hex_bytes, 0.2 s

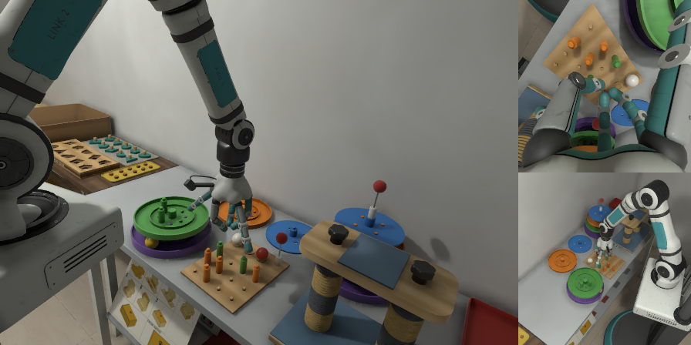R -37 455 675, 0 100 0, 68 0 73, 11, tips 0 -13 143, 111 -36 131, 9 12 144, -8 11 144, -109 -35 133. Base. Camera 583, 4 40 91, 100 -9 0

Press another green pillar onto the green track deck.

6428398D9800800800D8680079482080E8047F383783C8237BE8458238037FB80B800800800
